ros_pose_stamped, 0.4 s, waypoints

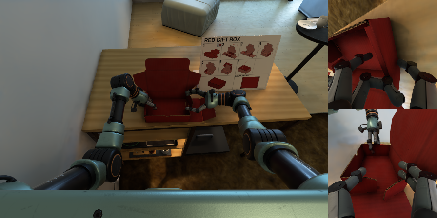R 576 -129 900, 11 97 -23, 99 -9 12, 73, tips 0 -46 145, 12 44 147, -12 44 147. L 567 73 865, 13 -40 -91, 33 88 -34, 30, tips 0 42 142, 12 -30 146, -12 18 77. Base. Head 0 57. Camera 115 -3 1533, 54 0 -84, 0 -100 0
right_pose: {position: {x: 0.5762, y: -0.1293, z: 0.9000}, orientation: {x: -0.551, y: -0.556, z: -0.490, w: 0.384}}
right_gripper: {position: 0.0727}
right_thumb: {thumb_x: 0.0000, thumb_y: -0.0457, thumb_z: 0.1454}
right_index: {index_x: 0.0115, index_y: 0.0443, index_z: 0.1468}
right_middle: {middle_x: -0.0115, middle_y: 0.0440, middle_z: 0.1466}
left_pose: {position: {x: 0.5674, y: 0.0733, z: 0.8645}, orientation: {x: 0.153, y: 0.965, z: -0.191, w: 0.098}}
left_gripper: {position: 0.0305}
left_thumb: {thumb_x: 0.0000, thumb_y: 0.0417, thumb_z: 0.1416}
left_index: {index_x: 0.0115, index_y: -0.0296, index_z: 0.1461}
left_middle: {middle_x: -0.0115, middle_y: 0.0177, middle_z: 0.0775}
base: {forward: 0.0000, left: 0.0000, turn_left: 0.000}
head: {pan: -0.002, tilt: 0.999}

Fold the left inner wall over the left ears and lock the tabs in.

right_pose: {position: {x: 0.5766, y: -0.1285, z: 0.8924}, orientation: {x: -0.555, y: -0.555, z: -0.485, w: 0.386}}
right_gripper: {position: 0.0767}
right_thumb: {thumb_x: 0.0000, thumb_y: -0.0488, thumb_z: 0.1453}
right_index: {index_x: 0.0115, index_y: 0.0446, index_z: 0.1468}
right_middle: {middle_x: -0.0115, middle_y: 0.0457, middle_z: 0.1466}
left_pose: {position: {x: 0.5656, y: 0.0770, z: 0.8571}, orientation: {x: 0.150, y: 0.965, z: -0.197, w: 0.083}}
left_gripper: {position: 0.0315}
left_thumb: {thumb_x: 0.0000, thumb_y: 0.0419, thumb_z: 0.1418}
left_index: {index_x: 0.0115, index_y: -0.0294, index_z: 0.1461}
left_middle: {middle_x: -0.0115, middle_y: 0.0144, middle_z: 0.0925}
base: {forward: 0.0001, left: 0.0002, turn_left: 0.001}
